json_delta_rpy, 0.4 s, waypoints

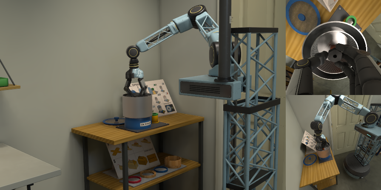R 707 -19 212, -2 -6 -100, -84 -55 5, 39, tips 0 -28 175, 30 15 176, 0 35 179, -30 16 175. Camera -914 1640 569, 68 -72 -15, -73 -68 -2

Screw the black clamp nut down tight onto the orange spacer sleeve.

{"arm": {"position": {"x": 0.1, "y": 0.0, "z": -0.2}, "grip": 0.16, "thumb": {"thumb_x": 0.0, "thumb_y": 13.6, "thumb_z": -4.3}, "index": {"index_x": 0.0, "index_y": 0.1, "index_z": -0.2}, "middle": {"middle_x": 0.0, "middle_y": -22.5, "middle_z": -6.0}, "ring": {"ring_x": 0.0, "ring_y": -0.8, "ring_z": -0.3}}}
